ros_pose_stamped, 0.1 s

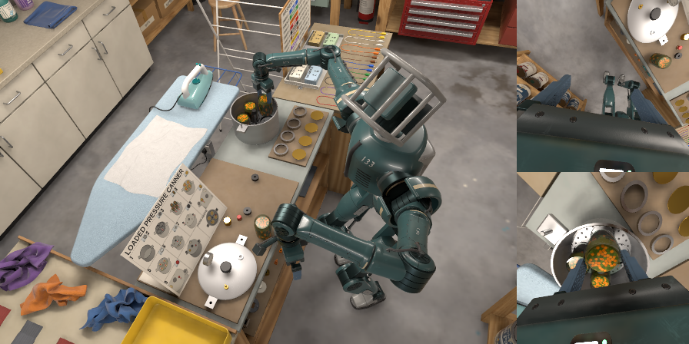R 314 -635 185, -1 0 -100, -42 91 0, 63. L 440 288 422, -1 0 -100, 0 -100 0, 110. Base. Camera 527 724 1409, -5 -61 -79, -97 23 -11
right_pose: {position: {x: 0.3142, y: -0.6351, z: 0.1854}, orientation: {x: 0.216, y: -0.976, z: -0.001, w: 0.003}}
right_gripper: {position: 0.0627}
left_pose: {position: {x: 0.4404, y: 0.2878, z: 0.4223}, orientation: {x: 1.000, y: 0.000, z: -0.003, w: 0.002}}
left_gripper: {position: 0.1100}
base: {forward: 0.0000, left: 0.0000, turn_left: 0.000}

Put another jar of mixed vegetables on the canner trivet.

right_pose: {position: {x: 0.3135, y: -0.6344, z: 0.1515}, orientation: {x: 0.220, y: -0.975, z: -0.001, w: 0.003}}
right_gripper: {position: 0.0543}
left_pose: {position: {x: 0.4405, y: 0.2880, z: 0.4224}, orientation: {x: 1.000, y: 0.000, z: -0.003, w: 0.002}}
